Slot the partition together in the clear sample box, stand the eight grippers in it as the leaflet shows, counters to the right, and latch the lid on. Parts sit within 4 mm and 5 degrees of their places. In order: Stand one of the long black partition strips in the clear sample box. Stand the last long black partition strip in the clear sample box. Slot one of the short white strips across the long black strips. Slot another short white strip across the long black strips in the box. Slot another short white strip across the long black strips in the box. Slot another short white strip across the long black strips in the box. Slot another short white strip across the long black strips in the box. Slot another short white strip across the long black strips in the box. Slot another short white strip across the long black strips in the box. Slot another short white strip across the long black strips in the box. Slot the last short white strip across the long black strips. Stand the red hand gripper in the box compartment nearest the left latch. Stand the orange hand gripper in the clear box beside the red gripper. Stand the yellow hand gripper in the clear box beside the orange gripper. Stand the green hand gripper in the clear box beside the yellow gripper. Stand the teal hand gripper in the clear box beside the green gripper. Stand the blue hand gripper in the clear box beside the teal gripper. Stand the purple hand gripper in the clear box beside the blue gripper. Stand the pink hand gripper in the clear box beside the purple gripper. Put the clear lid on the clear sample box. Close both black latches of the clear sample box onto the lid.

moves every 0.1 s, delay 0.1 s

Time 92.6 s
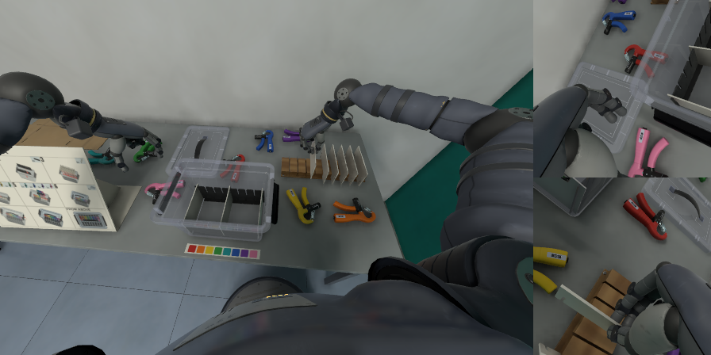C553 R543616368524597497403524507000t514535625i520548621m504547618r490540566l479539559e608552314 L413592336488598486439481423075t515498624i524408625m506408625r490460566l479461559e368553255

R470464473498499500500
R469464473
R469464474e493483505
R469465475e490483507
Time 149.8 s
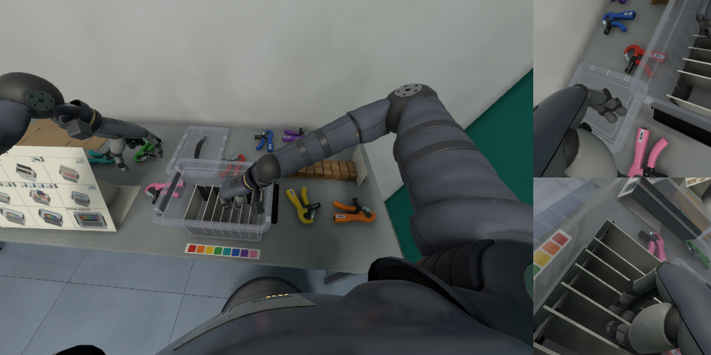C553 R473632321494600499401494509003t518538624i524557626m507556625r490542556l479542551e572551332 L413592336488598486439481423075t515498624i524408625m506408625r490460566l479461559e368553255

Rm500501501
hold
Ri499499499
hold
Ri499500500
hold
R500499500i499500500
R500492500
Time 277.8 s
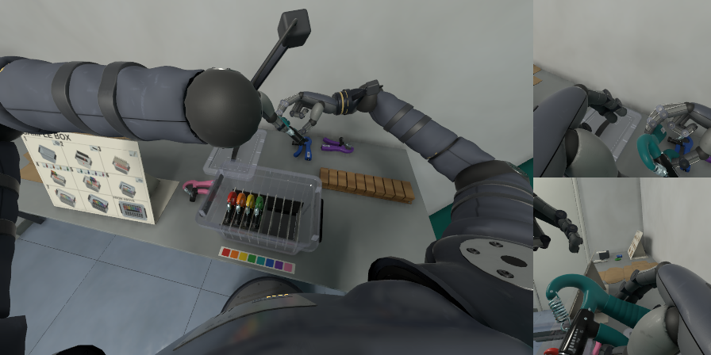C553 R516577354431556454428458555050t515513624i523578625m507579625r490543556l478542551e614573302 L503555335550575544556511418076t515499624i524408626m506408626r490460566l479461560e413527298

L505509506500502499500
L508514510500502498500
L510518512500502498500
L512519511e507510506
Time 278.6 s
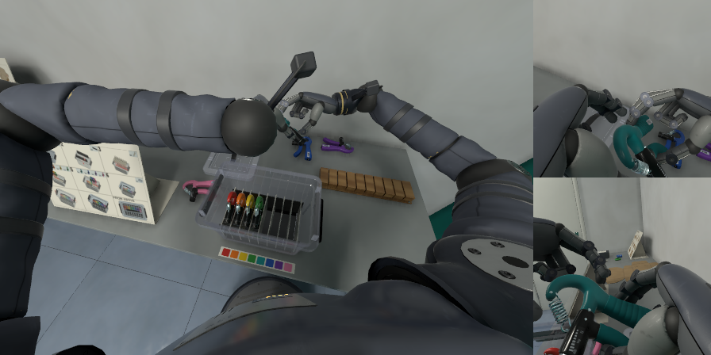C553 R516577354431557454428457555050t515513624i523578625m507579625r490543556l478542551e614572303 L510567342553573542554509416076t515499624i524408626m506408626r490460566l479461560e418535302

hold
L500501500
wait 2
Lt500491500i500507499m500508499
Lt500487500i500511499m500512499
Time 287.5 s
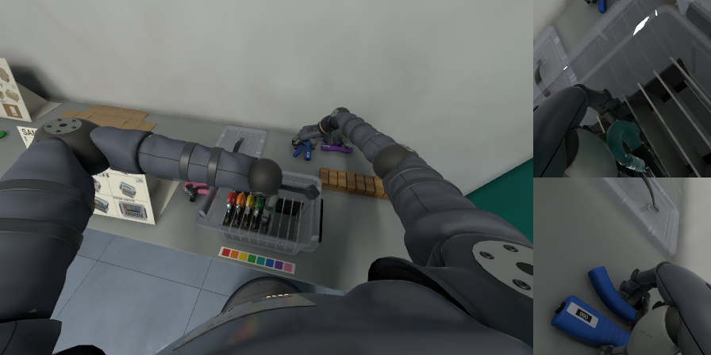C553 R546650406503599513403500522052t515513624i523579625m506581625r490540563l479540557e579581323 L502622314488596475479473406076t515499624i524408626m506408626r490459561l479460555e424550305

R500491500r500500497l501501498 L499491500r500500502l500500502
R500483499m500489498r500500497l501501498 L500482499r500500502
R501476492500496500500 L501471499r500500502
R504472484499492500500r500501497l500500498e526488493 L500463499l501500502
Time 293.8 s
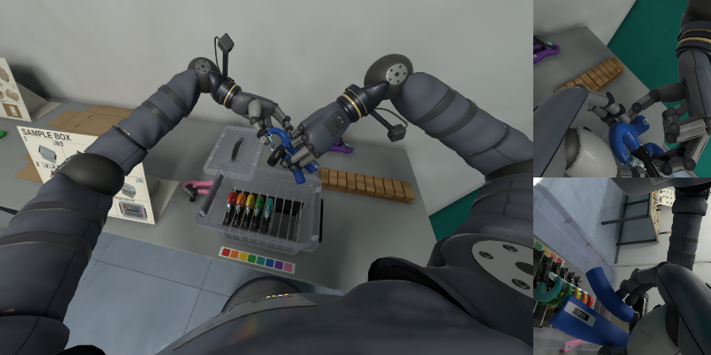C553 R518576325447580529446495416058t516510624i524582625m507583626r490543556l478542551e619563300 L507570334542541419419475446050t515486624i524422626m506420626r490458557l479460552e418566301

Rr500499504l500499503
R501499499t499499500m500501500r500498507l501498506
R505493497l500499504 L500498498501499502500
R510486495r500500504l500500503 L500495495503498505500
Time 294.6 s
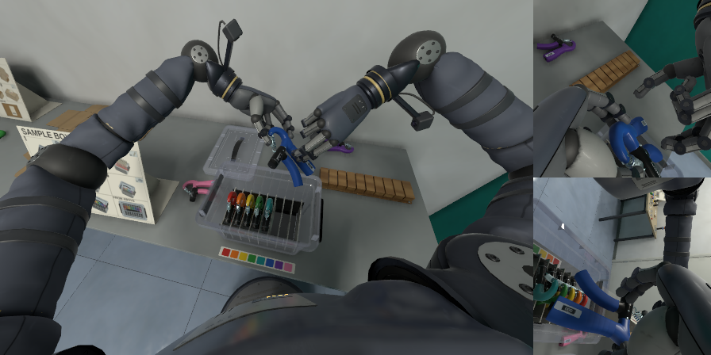C553 R526566328449580532439493421065t515507624i524586625m507587626r490541565l478539558e623558296 L508567330538557427429468437050t515486624i524422626m506420626r490458556l478459551e413557301

R518490542496518499500 L502493485509493515500
R516490540496519499500 L503495485509494515500
R515491536496519500500 L503496484509494515500
R515493534496519500500 L503497483509494515500
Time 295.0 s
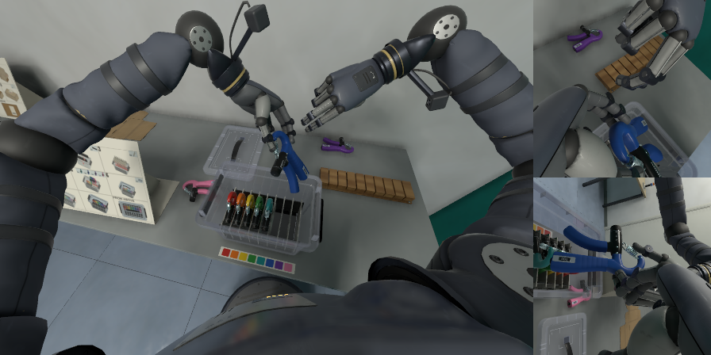C553 R533562344458583538422489438065t515507624i524586625m507587626r490541566l478539559e623557296 L509565324531572438442463427050t515486624i524422626m506420626r490458556l478459551e411548300

R515495533496519500500 L504499484509494515500
R514498532497518500500 L504501485510495515500
R514502530497518501500 L503503485510495515500e510468498
R514504529497519501500 L503505484509494514500
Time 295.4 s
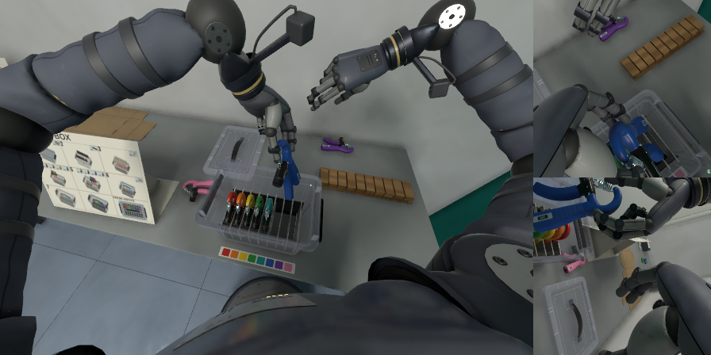C553 R540561358469585543408486463065t515507624i524586625m507587626r490541566l478539559e622556297 L510566318518586453458463417050t515486624i524422626m506420626r490458556l478459551e413535300

R514506527497519500500 L502508484509494514500
R514508526497519500500 L502511485510495515500
R513511525497519501500e503497496 L502514487509495514500
R513513523497519501500 L502518489507496511500
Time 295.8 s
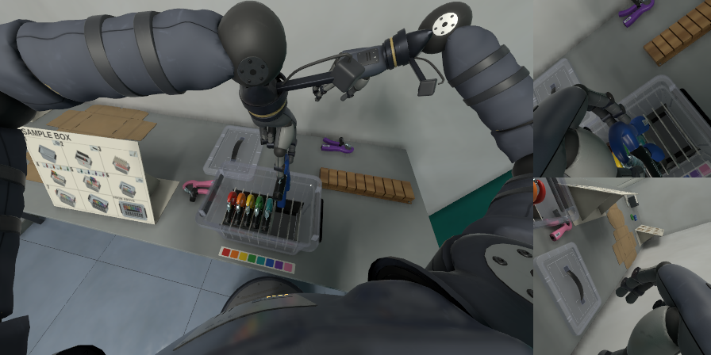C553 R546564371481587545402483491065t515507624i524586625m507587626r490541566l478539559e623556297 L510571312502594467473468409050t515486624i524422626m506420626r490458556l478459551e420523299

R512514521497518501500 L501528493504498506500
R511516520497518501500 L500537497
R511518520497519501500 L499541500500500500500
R511519519497519501500 L499539500e503517506
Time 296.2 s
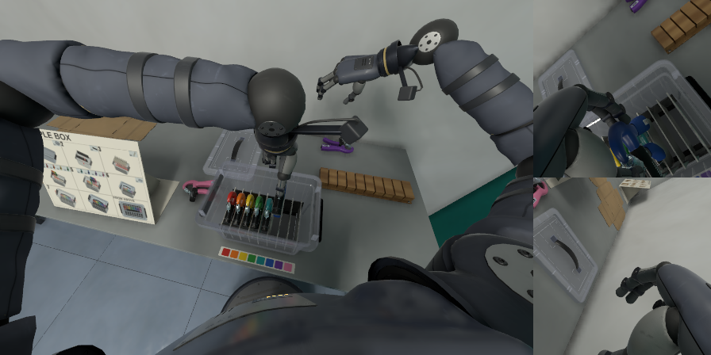C553 R552571380492589544404482520065t515507624i524586625m507587626r490541566l478539559e623556296 L510584309495596471478471407050t515486624i524422626m506420626r490458556l478459551e425523301

R511519517497519501500 L500531500e503512504
R511519515497518502500 L500520499
R511519515497518502500 L500510499
R511520515497519501500
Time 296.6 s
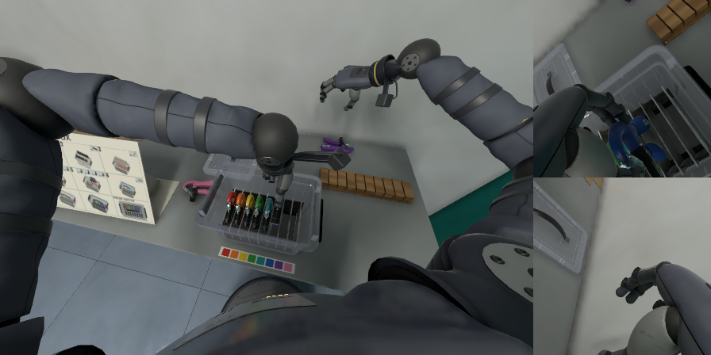C553 R558581388503592539415482550065t515507624i524586625m507587626r490541566l478539559e623558296 L510597309495596471478471407050t515486624i524422626m506420626r490458556l478459551e426530303

R510521515497519501500
R511521514497518502500
R511521513497518502500
R511522512496519502500
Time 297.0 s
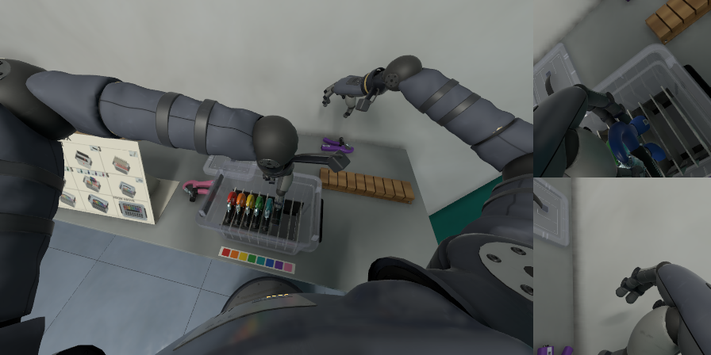C553 R564591394511594533433483572065t515507624i524586625m507587626r490541566l478539559e621560298 L510597309495596472478471407050t515486624i524422626m506420626r490458556l478459551e426530303

R511523512496519502500
R512523512497519502500
R512524511497518502500
R512525510496518502500
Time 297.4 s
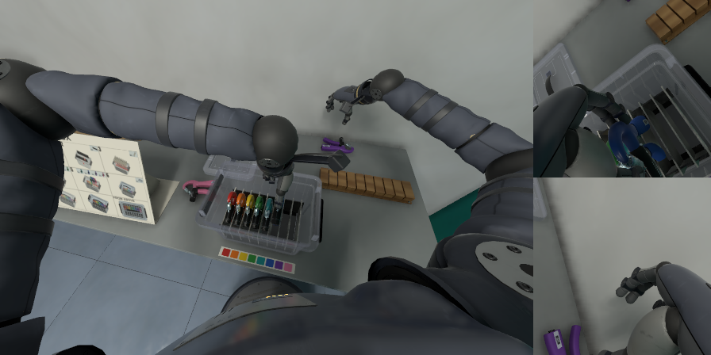C553 R568600399515596524454485587065t515507624i524586625m507587626r490541566l478539559e619563300 L510597309495596472478471407050t515486624i524422626m506420626r490458556l478459551e426530303

R512525510496519502500
R512526510496519502500
R512526509496518502500
R513527509496518502500e489507509
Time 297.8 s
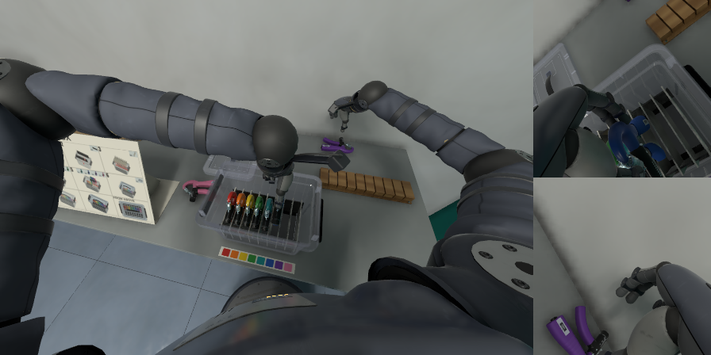C553 R574611403517598513481490598065t515507624i524586625m507587626r490541566l478539559e615567304 L510597309495596472478471407050t515486624i524422626m506420626r490458556l478459551e426530303

R514529509496518502500
R514529510496518502500
R513529510496517502500
R513527509497516502500
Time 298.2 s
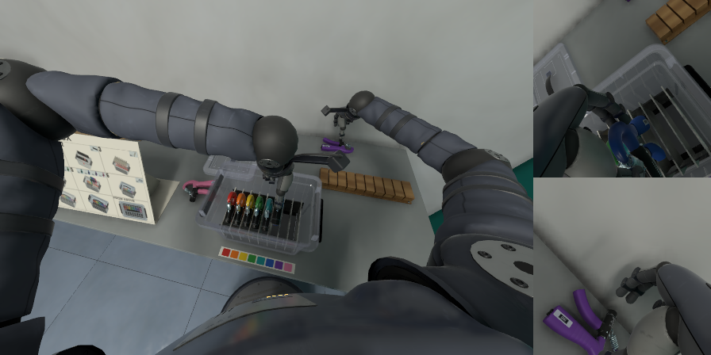C553 R580624406516599502508496600065t515507624i524586625m507587626r490541566l478539559e609572309 L510597309495596472478471407050t515486624i524422626m506420626r490458556l478459551e426530303

R510520507498512501500
R506512504499507501500
R503505502499504500500
hold
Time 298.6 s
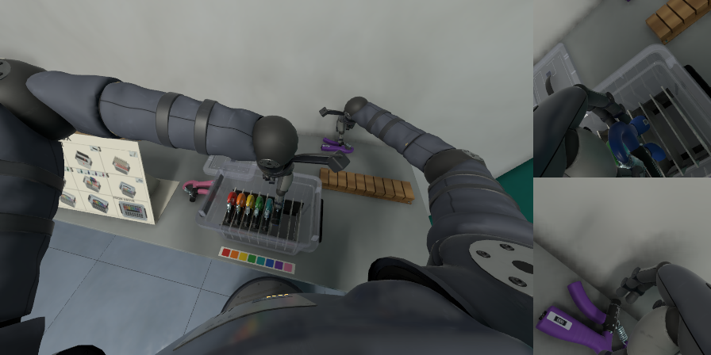C553 R584632409513599497523500597065t515507624i524586625m507587626r490541566l478539559e603575312 L510597309495596472478471407050t515486624i524422626m506420626r490458556l478459551e426530303

hold
hold
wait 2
R501499500
hold
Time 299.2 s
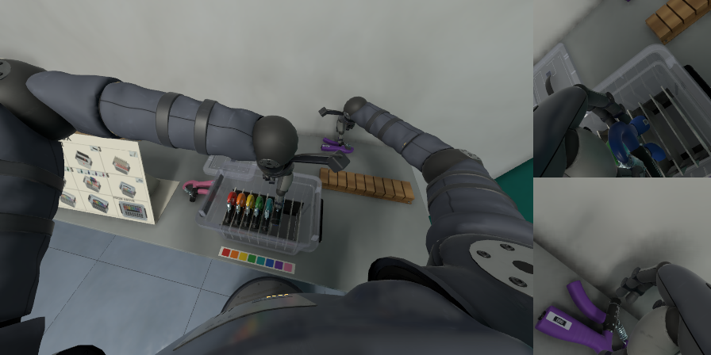C553 R584632409514599496524500597065t515507624i524586625m507587626r490541566l478539559e602575312 L510597309495596472478471407050t515486624i524422626m506420626r490458556l478459551e426530303

Lt503471494i497515497r500499499
hold
hold
R500508501t500495500i500506500m500505500 L498503500502499500500
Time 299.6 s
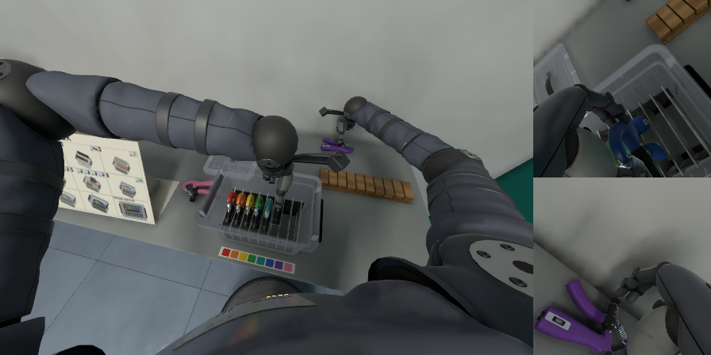C553 R584632409514599496524500597065t515507624i524586625m507587626r490541566l478539559e603575312 L510597309495596472478471407050t516486625i524422625m505420626r490457556l478459551e426530303

R501517502501499500500 L496507499504499499500
R501524503 L497512499
R501527503i500501500 L499516499
R500525502 L500518500
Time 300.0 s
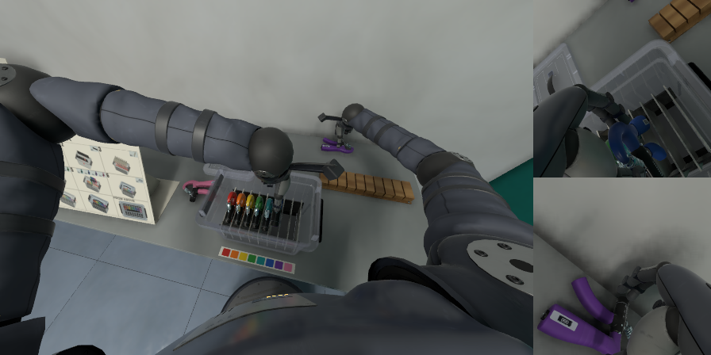C553 R585640410514599497523500597074t515502624i524592626m507591626r490541566l478539559e601578313 L509601309496597475478475406050t516486625i524422625m505420626r490457556l478459551e426531303

R500521501 L500519502
R500516500 L500520503
R500512499 L501521503499500500500
L501520503
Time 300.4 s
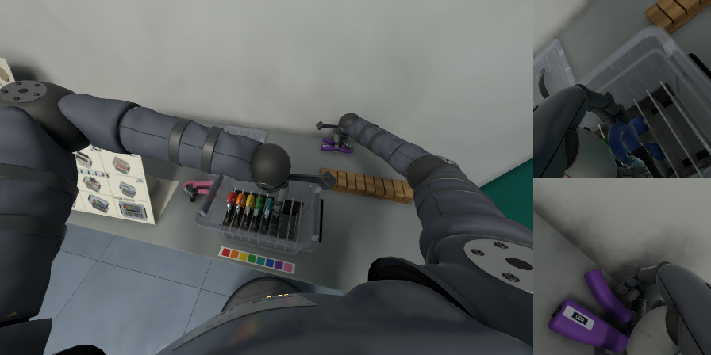C553 R585648411514599497523500597075t515502624i524592626m507591626r490541566l478539559e597582313 L509610310496597475478474406050t516486625i524422625m505420626r490457556l478459551e426536304

L501519503499500500500
L500517502
L500514502e503506501
R500500500 L500512502
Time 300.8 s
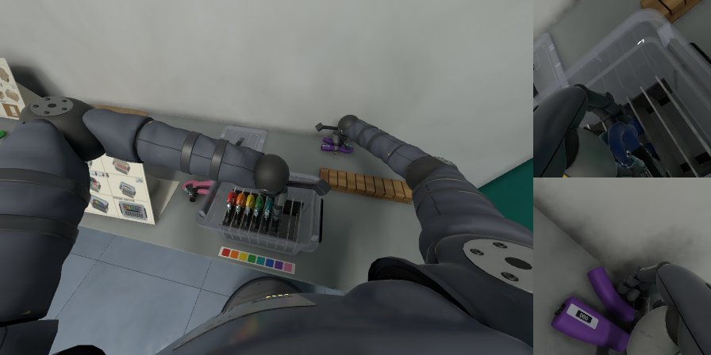C553 R585649410514599497523499597075t515502624i524592626m507591626r490541566l478539559e597582313 L510619311496596473478473406050t516486625i524422625m505420626r490457556l478459551e428542305

L500510501t501470493i498514497m501517495
L500506500
hold
hold
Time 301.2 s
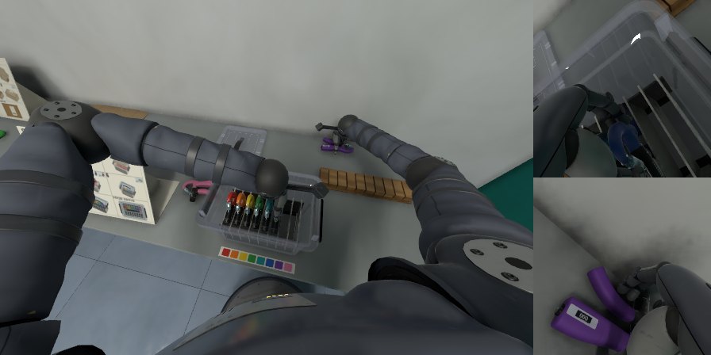C553 R585649411514599497523499597075t515502624i524592626m507591626r490541566l478539559e597582313 L510621312496596473478473406050t516487624i524423625m506420626r490457556l478459551e428544306

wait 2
Rt500504500i500497500m500496500 Lt501477496i498510499m501513497
Rt500512500i500489500m500488500 Lt500492499i499503499m500504499
Ri500489500 Lt500501500i500499500m500499500
Rt500511500i500489500m500488500 Lt500502500i500498500m500498500
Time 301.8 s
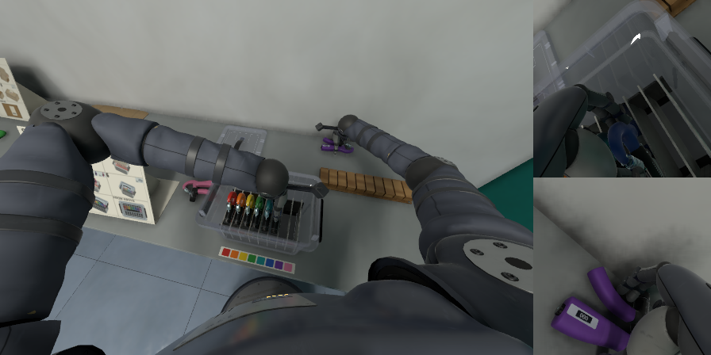C553 R585649411514599497523499597067t515506625i524588626m507587626r490541566l478539559e597582313 L510621312496596473478473406051t515487624i524422625m506420626r490457556l478459551e428544306

Rt500499500i500488500m500494500 Lt500503500i500497500m500497500
Rt500499500i500498500m500499499 Lt500504500i500496500m500496500
Rt500508499i499499499m500497498r500500499l501500499 Lt500511500i500487500m501488500r500502504l500501502
Rt501519498i499499499m499495498r500500497l501500497 L500500500t500509500i500487500r500501504l500502505
